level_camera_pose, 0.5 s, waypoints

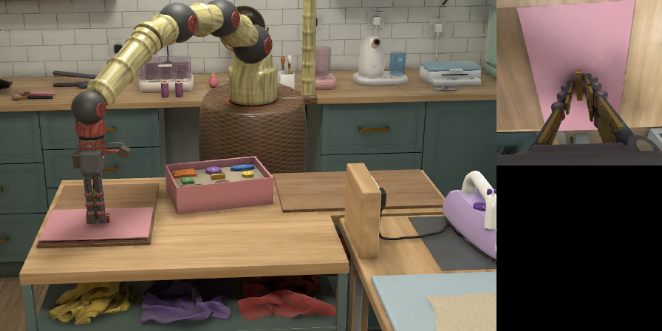R -389 781 1819, 0 100 1, 5 1 -100, 22. Camera 829, 0 34 94, 100 1 0
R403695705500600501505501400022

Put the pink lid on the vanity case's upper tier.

R403695705500600501505501400000
